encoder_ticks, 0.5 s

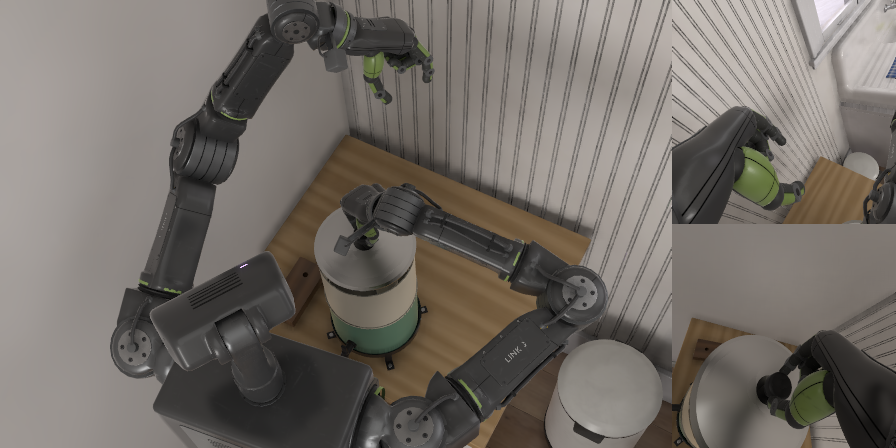R joints 92 33 -77 119 79 -70 32, 401 2 404, 0 0 -100, 56 83 0, 16, tips 15 25 124, 15 68 125, 6 45 63, -10 43 56, -22 42 51. L joints 117 1 -42 51 84 -95 16, 481 -65 748, -5 -27 -96, -68 71 -17, 33, tips 15 -14 124, 15 -80 126, 6 -43 74, -10 -40 66, -21 -39 60. Torso joints 468. Base. Camera -293 -366 1771, 44 26 -86, 36 -93 -10
3092,2428,1173,3405,2946,1257,2415,16,15,25,124,15,68,125,6,45,63,-10,43,56,-22,42,51,3378,2062,1568,2632,3006,964,2234,33,15,-14,124,15,-80,126,6,-43,74,-10,-40,66,-21,-39,60,468,0,0,2048

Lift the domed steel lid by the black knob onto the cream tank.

3092,2429,1173,3406,2946,1256,2418,1,16,47,117,19,46,118,6,45,63,-10,43,56,-22,42,51,3377,2062,1568,2632,3006,964,2235,33,15,-14,124,15,-80,126,6,-43,74,-10,-40,66,-21,-39,60,468,0,0,2048
